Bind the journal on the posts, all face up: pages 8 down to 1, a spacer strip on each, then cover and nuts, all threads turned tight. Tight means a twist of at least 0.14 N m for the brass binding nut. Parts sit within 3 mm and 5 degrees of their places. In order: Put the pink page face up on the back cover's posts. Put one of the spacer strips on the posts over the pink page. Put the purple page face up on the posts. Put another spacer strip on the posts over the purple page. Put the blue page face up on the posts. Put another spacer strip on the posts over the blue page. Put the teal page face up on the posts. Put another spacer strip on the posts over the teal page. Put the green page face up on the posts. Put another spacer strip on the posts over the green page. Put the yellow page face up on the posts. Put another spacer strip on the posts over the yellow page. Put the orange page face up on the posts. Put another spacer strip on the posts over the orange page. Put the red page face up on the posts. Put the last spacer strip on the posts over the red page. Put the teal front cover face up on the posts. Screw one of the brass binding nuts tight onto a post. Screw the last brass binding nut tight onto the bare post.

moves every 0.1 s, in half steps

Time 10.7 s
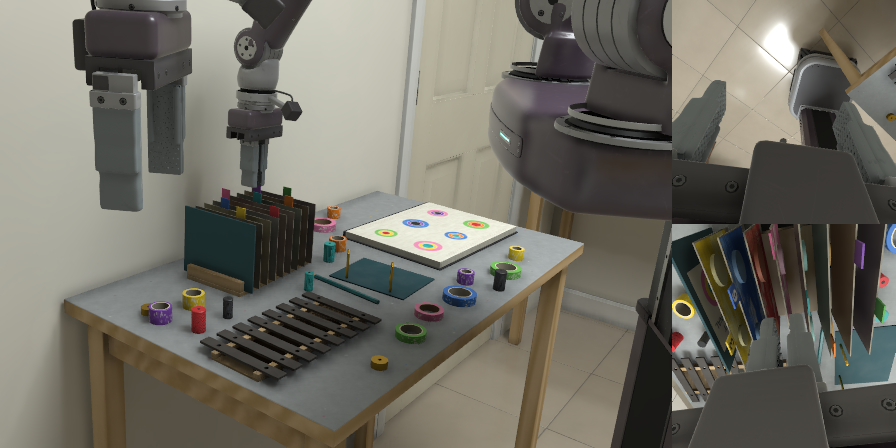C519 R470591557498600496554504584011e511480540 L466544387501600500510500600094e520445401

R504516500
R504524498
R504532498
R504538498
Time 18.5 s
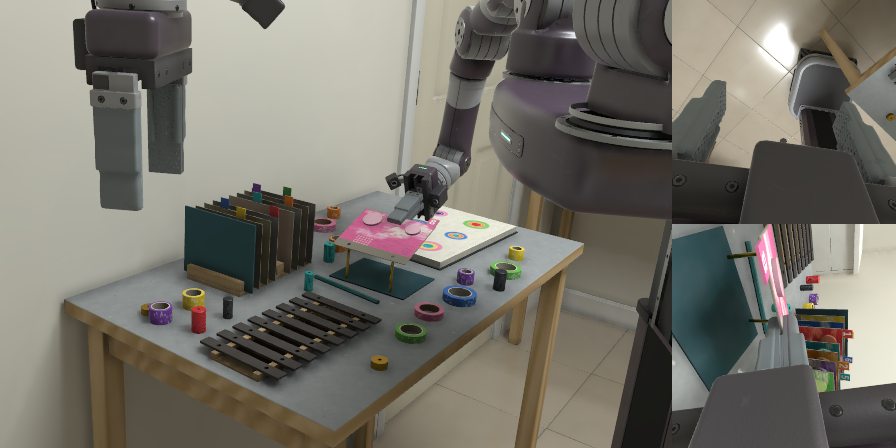C519 R534607563447536423479407470001e569522582 L466544387501600500510500600094e519446401

hold
hold
hold
R503500496
R502502495
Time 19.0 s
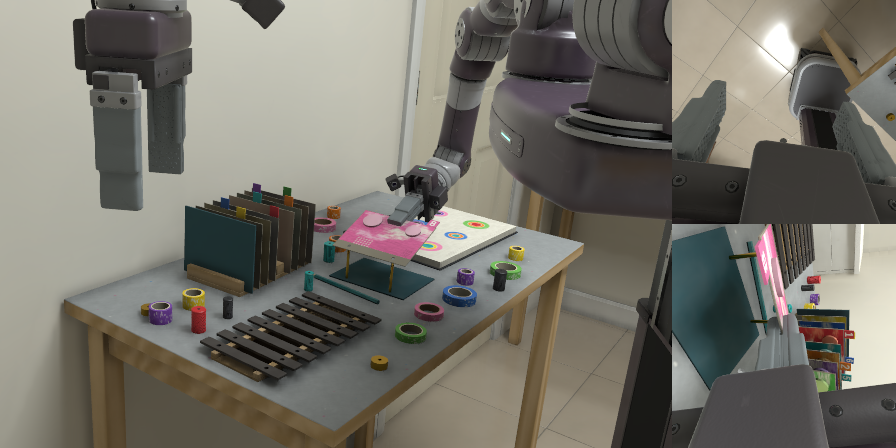C519 R534608562447537423479407470001e569523582 L466544387501600500510500600094e519446401

R502504495
R501506497
R502508499
R502506499500502500500
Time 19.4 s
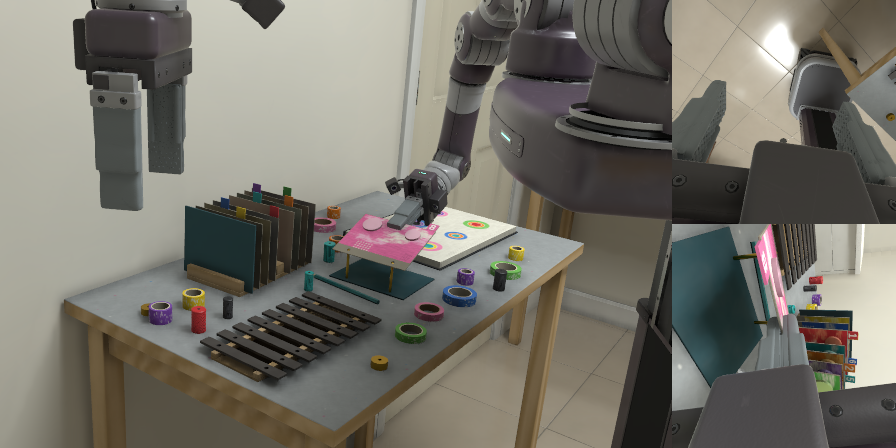C519 R534610562447536423479407470001e569525582 L466544387501600500510500600094e519446401

R502504499
R501504497
hold
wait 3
R504500498
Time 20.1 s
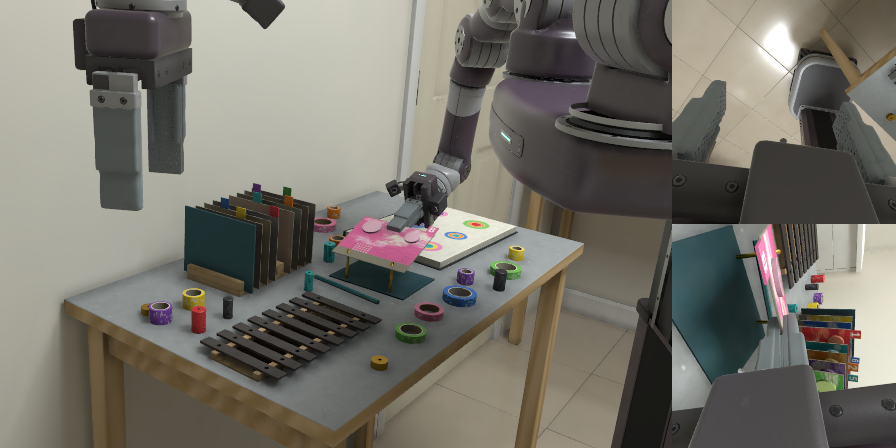C519 R534611562447536424479407470001e569526582 L466544387501600500510500600094e519446401

R504502498500498500500
R502502499
R502504499
R501506497
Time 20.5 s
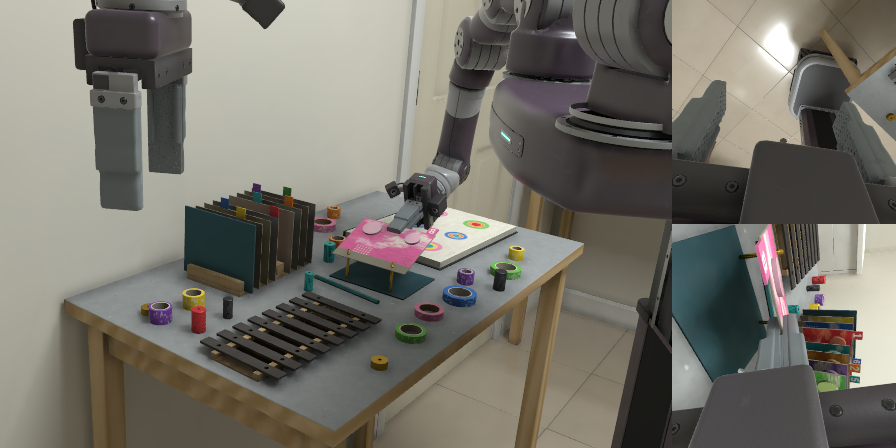C519 R534612562448536423479407470001e569527582 L466544387501600500510500600094e519446401

R501508497
R502508499
R502508499
R503508496
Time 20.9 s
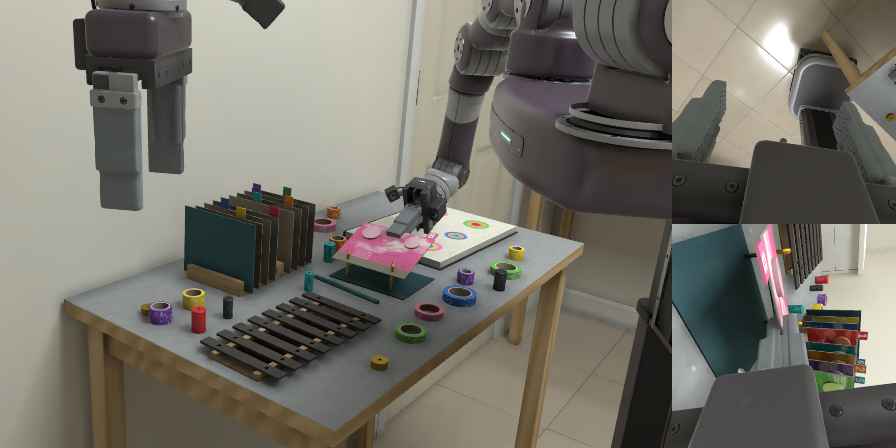C519 R534614562448536423479407470001e569529581 L466544387501600500510500600094e519446401

R503510496
R502510499
R502508499
R501508497
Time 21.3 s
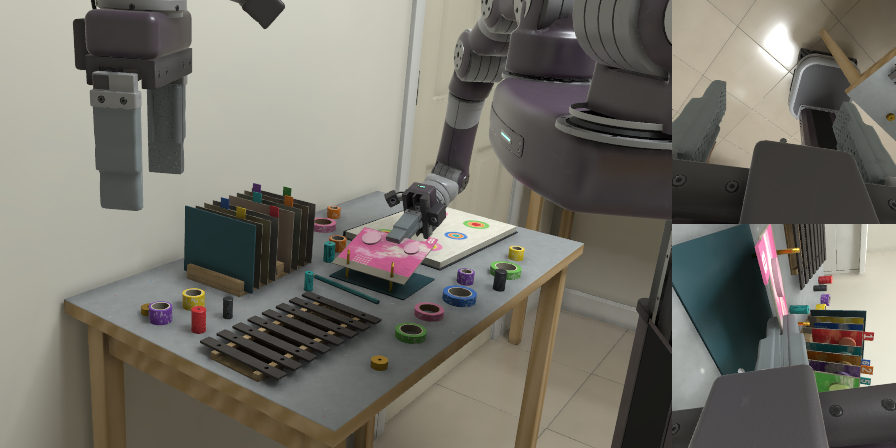C519 R534616562448536423479407470001e569532580 L466544387501600500510500600094e519446401

R501510497
R502510499
R502508499
R502508499
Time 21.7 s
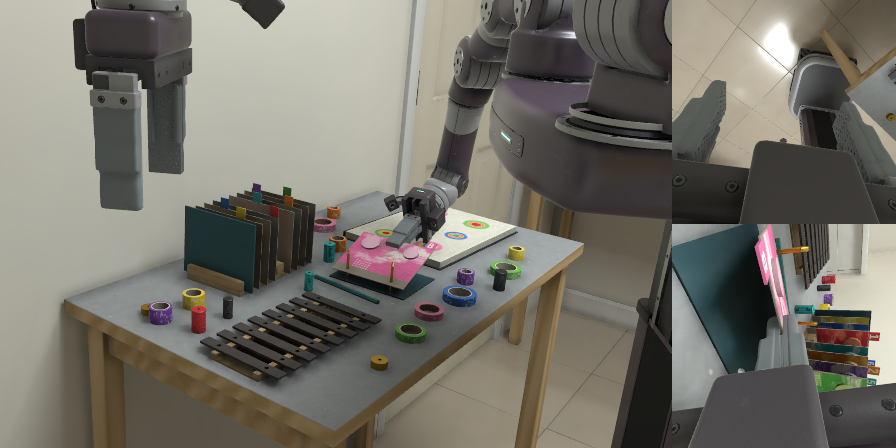C519 R534619562448536423479407470001e569535579 L466544387501600500510500600094e519446401

R502510499
R501510497
R501508497
R502506499
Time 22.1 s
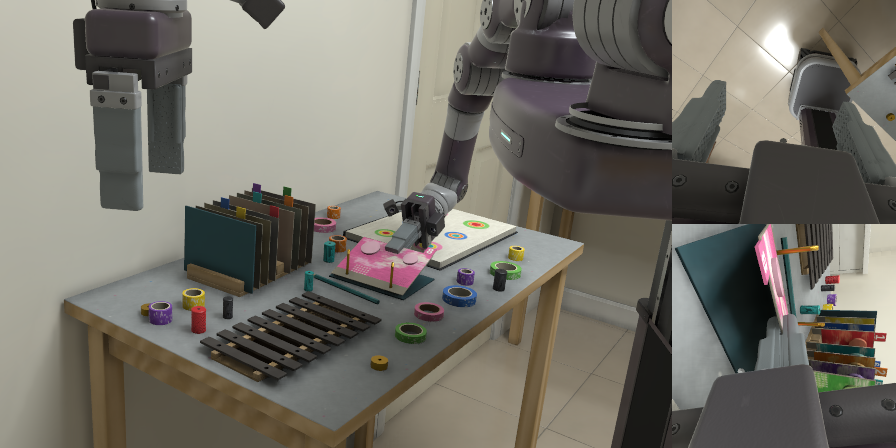C519 R534621562448536423479407470001e569538578 L466544387501600500510500600094e519446401

R502504499501500502540
R501500497501500502540
R502498499500500500538
hold
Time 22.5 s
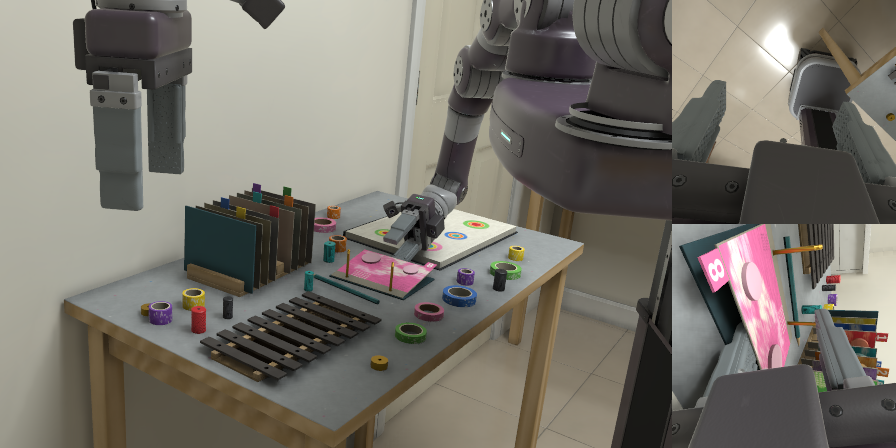C519 R534622562447536423480407470053e569539578 L466544387501600500510500600094e519446401

hold
hold
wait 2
R508492507
R515484517
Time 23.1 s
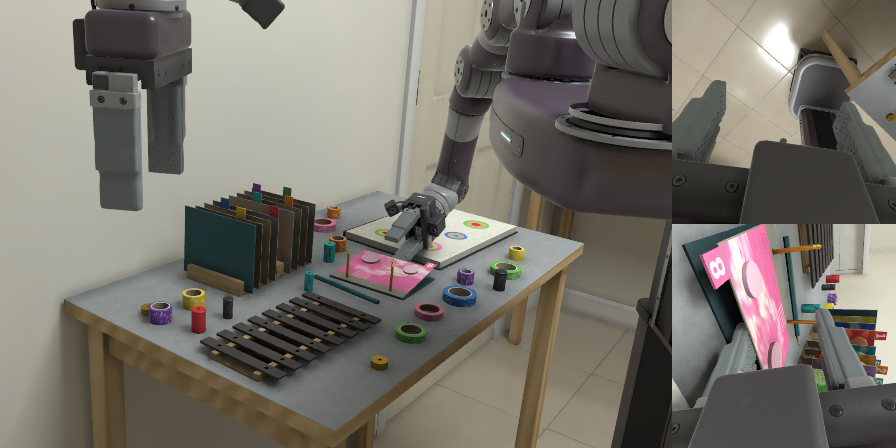C519 R535621564448536423480407470053e569539578 L466544387501600500510500600094e519446401

R520474524
R518464525500502500500
R507456519496508495500
R491450509489516490469
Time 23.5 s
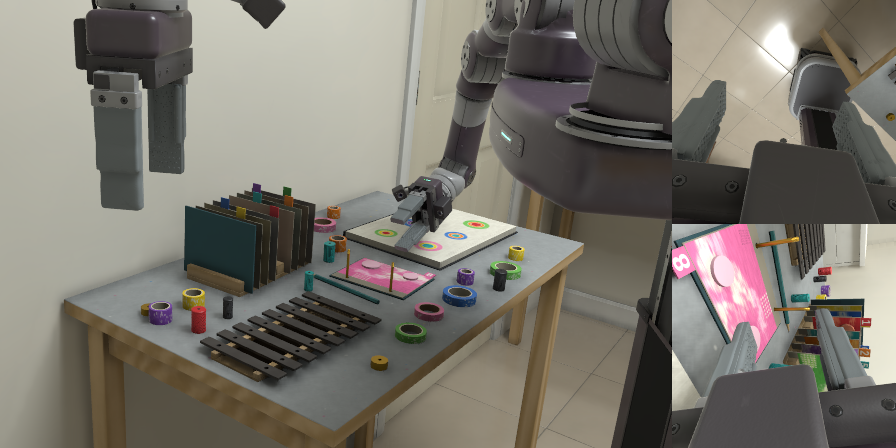C519 R537613568445536425476407473052e572532581 L466544387501600500510500600094e519446401

R471444494481526483500
R453442485474536477500
R444444475469540472500
R444448469466542470500
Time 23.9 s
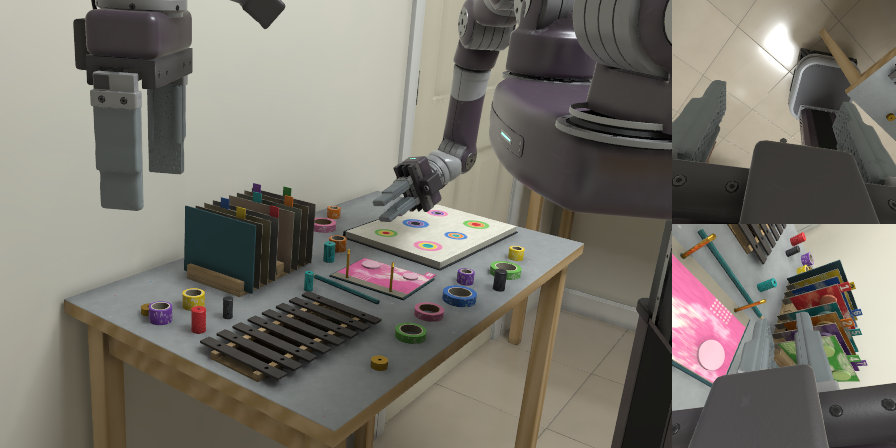C519 R527601565432534435455411501022e570518583 L466544387501600500510500600094e519446401

R446454466465542468500
R451462461463540464500
R456472454462536462500
R461478450464534462500
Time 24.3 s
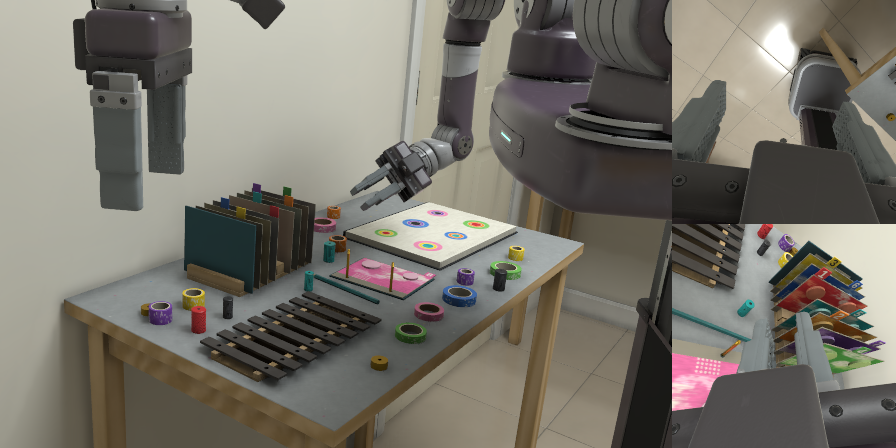C519 R516594556425538446438431538022e563505581 L466544387501600500510500600094e519446401

R467486445464532457500
R475494437465530454500
R482502429467528454500
R489508425470524450500
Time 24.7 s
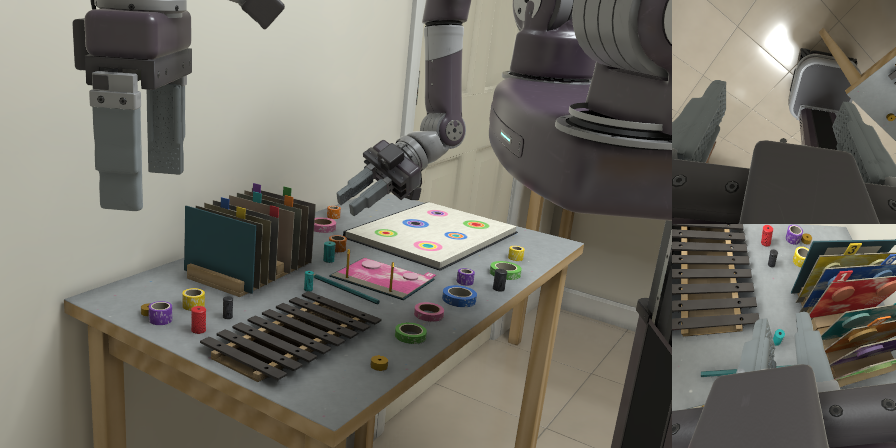C519 R510594542429551452432468567022e552496576 L466544387501600500510500600094e519446401

R499512419474520448500
R507516411478516444500
R514520412484514441500
R519522414489512443500
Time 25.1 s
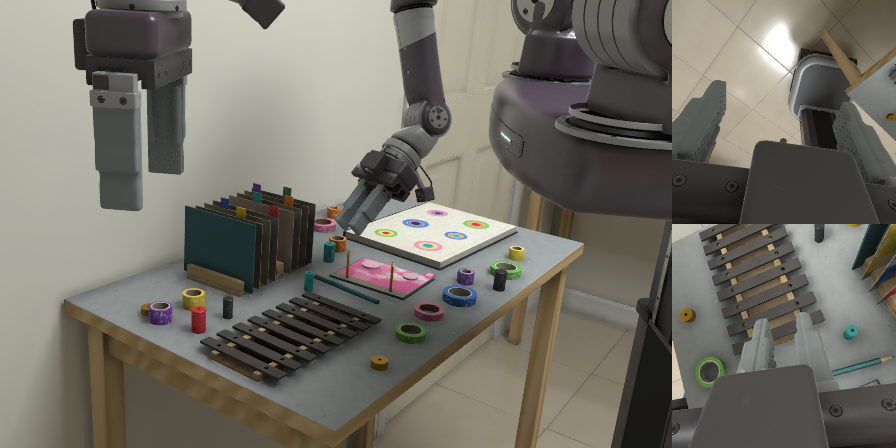C519 R511598523449571451437508577022e535490564 L466544387501600500510500600094e520446401

R523524418496510444500
R521522428502510448500
R516522440509510454500
R506520451516510459500
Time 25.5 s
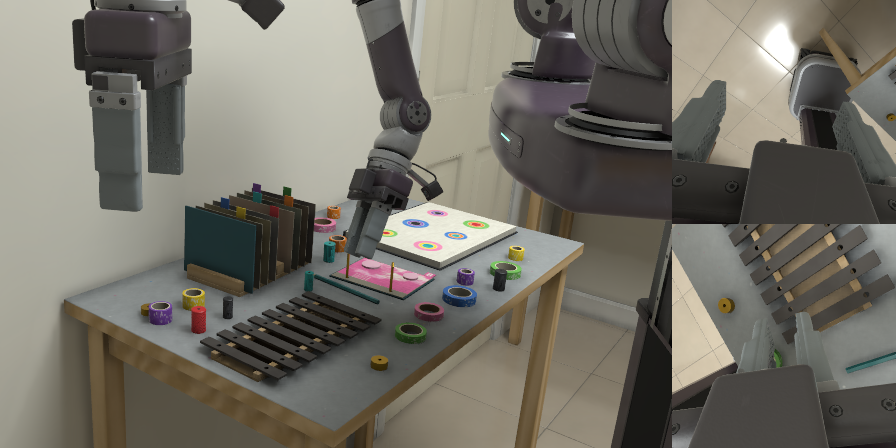C519 R515603508475587457451526583022e518487543 L466544387501600500510500600094e520446401

R491518458520516466500
R476516463523522474500
R458514467524528480500
R444512466520534486500
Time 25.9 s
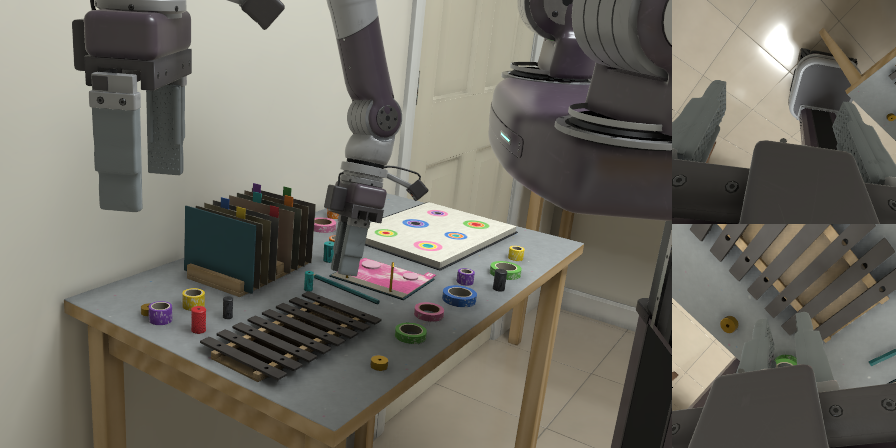C519 R507607500486596476472519594022e509483517 L466544386501600500510500600094e520446401

R435510464518540492500
R430508464514544498500
R431508462511544499500
R439510460508544498500
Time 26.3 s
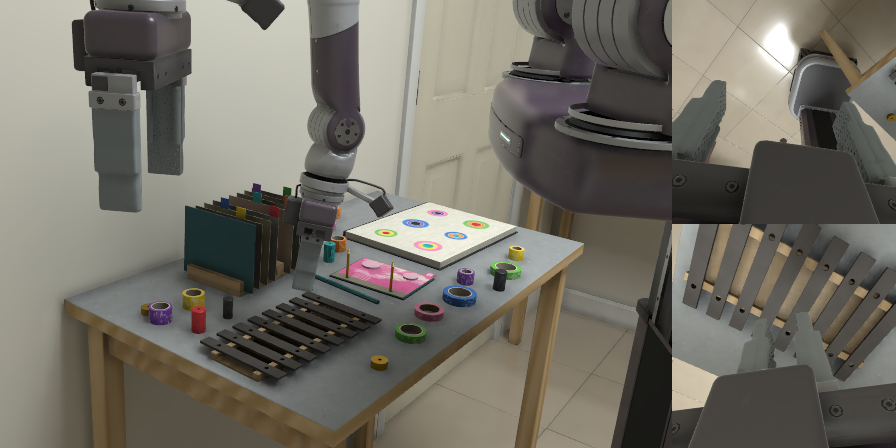C519 R492610491484598491505510599022e507484499 L466544386501600500510500600094e520446401

R443512454504544498500
R448518449501542497500
R452524445498542492500
R459528442498542486500
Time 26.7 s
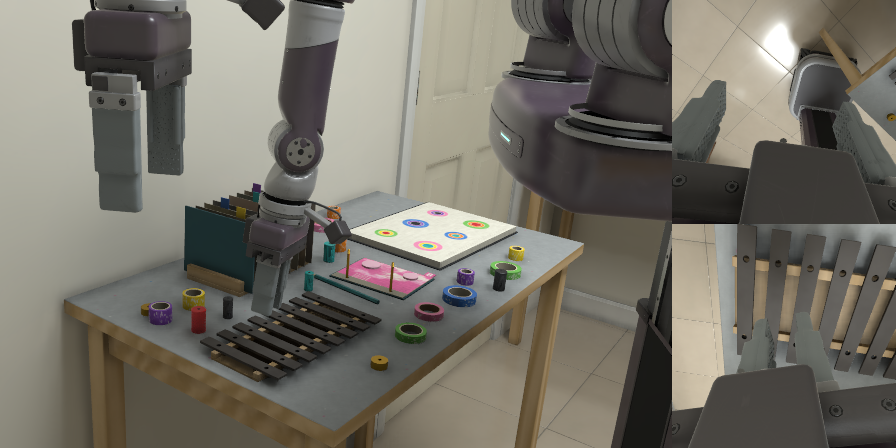C519 R481614479488599496538508592022e507489488 L466544386501600500510500600094e520446401

R469532448500538482500
R478532457501534484500
R487528473501528488500
R495520485503520492500
